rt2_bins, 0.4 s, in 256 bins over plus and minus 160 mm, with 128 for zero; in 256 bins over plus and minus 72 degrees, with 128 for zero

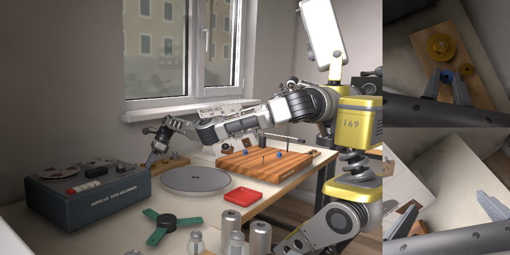R 549 -404 951, 54 -14 -83, -24 -97 0, 110. L 620 429 771, 22 42 -88, 88 -47 0, 22. Base. Camera -435 1052 1172, 76 -62 -19, -63 -77 1

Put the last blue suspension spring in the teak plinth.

0 128 128 128 128 128 128 0 126 127 146 128 130 125 224 128 128 128
